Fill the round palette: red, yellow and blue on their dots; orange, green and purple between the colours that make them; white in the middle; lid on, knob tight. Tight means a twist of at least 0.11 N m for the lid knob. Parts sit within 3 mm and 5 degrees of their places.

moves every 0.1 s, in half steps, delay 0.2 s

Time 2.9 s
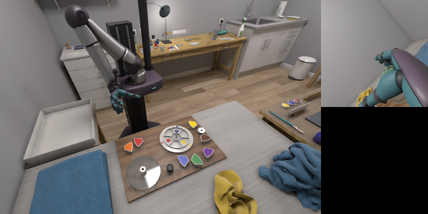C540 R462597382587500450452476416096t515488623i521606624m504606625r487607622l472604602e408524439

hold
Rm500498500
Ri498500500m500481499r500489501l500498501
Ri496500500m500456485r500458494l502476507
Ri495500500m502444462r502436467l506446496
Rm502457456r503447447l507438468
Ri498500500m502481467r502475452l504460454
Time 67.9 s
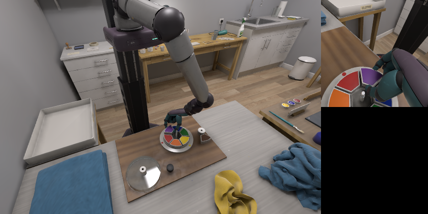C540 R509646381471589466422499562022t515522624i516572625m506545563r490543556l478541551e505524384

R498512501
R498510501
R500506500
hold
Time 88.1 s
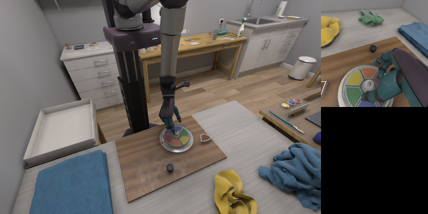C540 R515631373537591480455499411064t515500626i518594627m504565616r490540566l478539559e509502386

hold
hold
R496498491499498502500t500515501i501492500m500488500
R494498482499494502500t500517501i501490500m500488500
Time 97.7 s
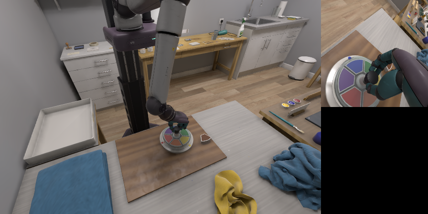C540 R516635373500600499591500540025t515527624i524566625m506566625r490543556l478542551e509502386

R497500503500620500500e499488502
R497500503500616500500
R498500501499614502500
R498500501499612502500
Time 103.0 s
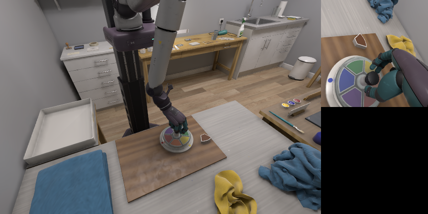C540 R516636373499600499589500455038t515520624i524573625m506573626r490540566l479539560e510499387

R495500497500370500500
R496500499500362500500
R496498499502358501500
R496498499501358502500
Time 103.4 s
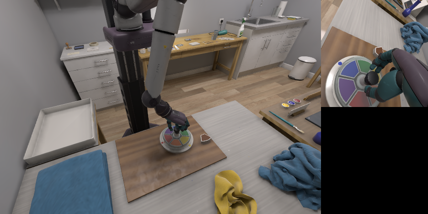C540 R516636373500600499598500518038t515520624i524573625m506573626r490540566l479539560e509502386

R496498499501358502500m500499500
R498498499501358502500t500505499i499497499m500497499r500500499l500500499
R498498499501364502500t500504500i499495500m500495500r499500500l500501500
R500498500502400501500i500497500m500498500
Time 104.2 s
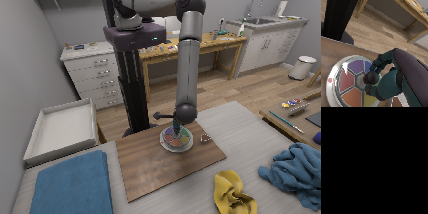C540 R516636372500600500501500600030t516524624i524569625m506569625r490540566l478539559e524515398

R498500499498584499500t501505499i500499499m500499499r500500499l500500499
R496500499500618500500t501512498i499496499m500497498r499500497l500500497
R496498501500634500500t501515497i499493499m500494498
R496498501501640498500t501512497m500494498r500500497
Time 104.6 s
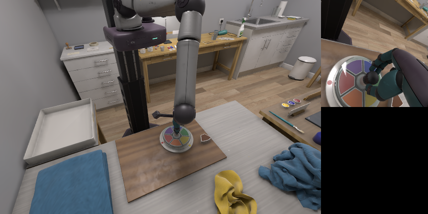C540 R516636373500600500516500599029t515525624i524568625m506568625r491540566l479539559e522514396

R498498501501642498500t501513497i499491498m500491498r500500497l501501498
R498498501501644498500t502514497l501501498
R498498501500642500500r500500497l501501498
R498498501500636500500t501515496m499494497r500500497l500500498
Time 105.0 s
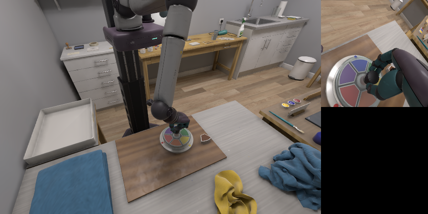C540 R516636372500600500579500561025t515527624i524567625m506567625r490540562l479540556e514507389

R497498503500628500500e478472490
R495498503500620500500m500494498r500501497l500500498
R497498503500616500500
R498498501499614502500
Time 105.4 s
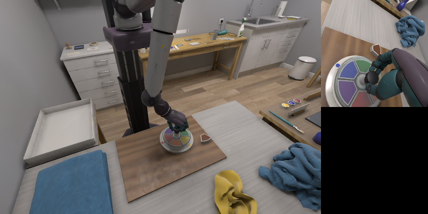C540 R516636373500600500599500490025t515526624i524566625m506566625r490540559l479540553e507500385

R498498501498612501500t502515496i499493498r499501499l500501499e550496536
R498498501498612501500
R498498501498610501500
R498498501498610499500t503515496m499493497r500502499l500501499
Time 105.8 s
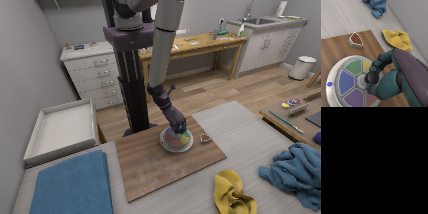C540 R516636373500600501574500433025t514526624i524566625m507567625r490541557l479541552e510498387

R498498501498608499500
R498498501498604501500
R498498501498600501500
R499498502499594502500t501514496i499493498m500495498
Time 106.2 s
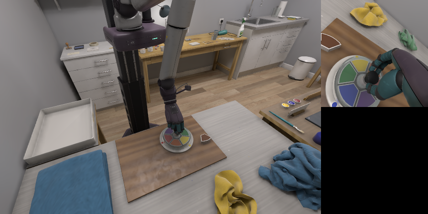C540 R516636373500600500522500402025t515526624i524567625m506566625r490543556l478542551e519498395

R500498500498592499500t500511498i499495499m500496499e536496545
R500498500499596498500e492496492
R500498500499604498500t501512497
R498498499500618500500t502514496i499494498m500494497
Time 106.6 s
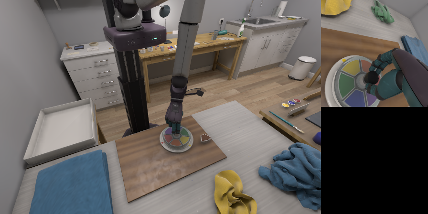C540 R516636373499600500470499405025t516526624i524566625m506566625r490543556l478542551e528497405

R498500499502630501500t503516495i499493498m500493497
R498498501504638501500
R498498501504642499500t504516496
R498498501502644499500
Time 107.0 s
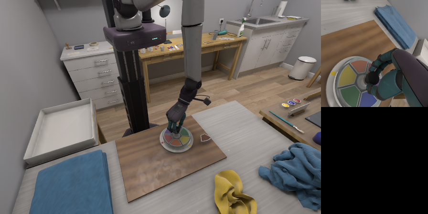C540 R516636372500600498420499440025t513526624i524566625m506566625r490543556l478542551e521498397

R498498501502636499500
R498498499502600501500
R498498499502558501500
hold
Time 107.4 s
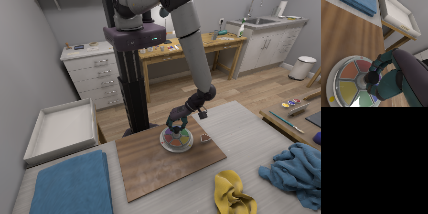C540 R516636373500600499401500513025t514527624i524566625m506567625r490543556l478542551e510505386

Rt503512497i499494498m500494498
Rt502510498i499495499m500495499
hold
Rt501507498i499496499m500496499
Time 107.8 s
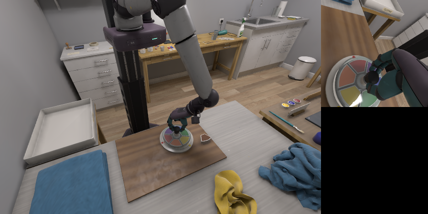C540 R516636373500600500407500537025t515527624i524567625m506567625r490543556l478542551e505508383

Rt500503499i500498499m500498499
Rt500499500i500501500m500501500
Rt500497500i500503500m500503500
R498498499500494500500t500496500i500504500m500504500
R498498501500456500500e526488517
R497498503500414500500m500503500
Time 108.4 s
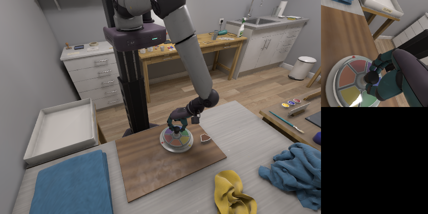C540 R516636372500600500407500537030t515525624i524569625m506569625r490543556l478542551e505508383

R499498504500380500500t500498500i500501500r500500503l500499501e565460550
R499498504500366500500i500501500r500498506l501498505
R499498502500360500500r500499504l501497505
R497498503500358500500r500498506l501498506e580462581
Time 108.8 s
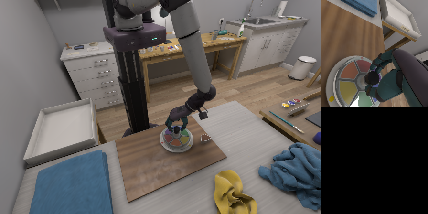C540 R516636372500600499400500493036t515522624i524572625m506573625r490543557l478542551e511504387

R497498503500364500500l500500503
R498498506501374502500r500498503l500500503e581486594
R496498507501388502500r500500502
R494498507501398502500r500500502
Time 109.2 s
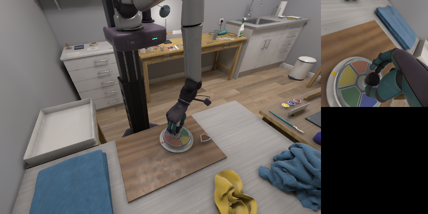C540 R516636372501600499433499426037t515521624i524573625m506573625r490541564l479539558e523498398

R494498507502402501500l500500501
R495500505502402501500
R497500505502400499500
R498500506501396498500
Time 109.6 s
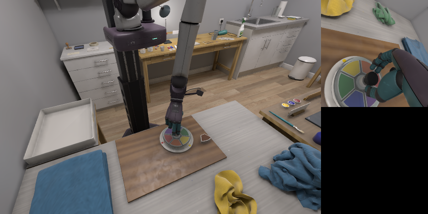C540 R516636372499600499485499401037t515521624i524573625m506573625r490540566l478539559e529498406

R498500506501394496500
R499500504501392496500l501500500
R497500503501390496500
R498498501501390498500
